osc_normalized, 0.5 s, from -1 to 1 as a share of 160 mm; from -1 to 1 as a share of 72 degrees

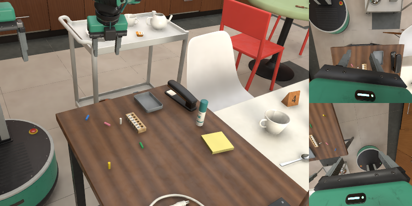R 568 104 1058, 0 0 -100, 0 -100 0, 110. L 468 419 978, -25 6 -97, 21 98 1, 58. Camera 1239 84 1386, -66 47 -58, 52 85 8

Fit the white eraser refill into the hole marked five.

[0.000, -0.001, 0.000, 0.000, 0.000, 0.000, -1.00, 0.478, -0.047, -0.473, 0.049, 0.160, -0.134, 0.36]
